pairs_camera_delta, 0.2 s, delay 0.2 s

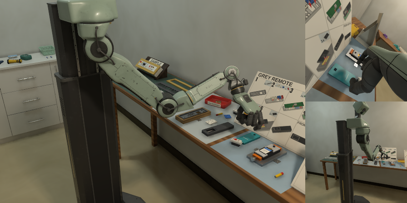R 455 117 1335, 2 92 40, 52 33 -79, 36, tips 20 18 137, 20 94 138, 8 52 89, -13 48 80. Base. Camera 737, -3 -92 -40

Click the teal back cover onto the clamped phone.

position x=+8 y=+41 z=+29 rotation rx=+0.2 ry=+0.5 rz=-0.1 grip=+1 thumb thumb_x=+0 thumb_y=+0 thumb_z=+0 index index_x=+0 index_y=+0 index_z=+0 middle middle_x=+0 middle_y=+0 middle_z=+0 ring ring_x=+0 ring_y=+0 ring_z=+0 | base forward=+0 left=+0 turn_left=+0.0
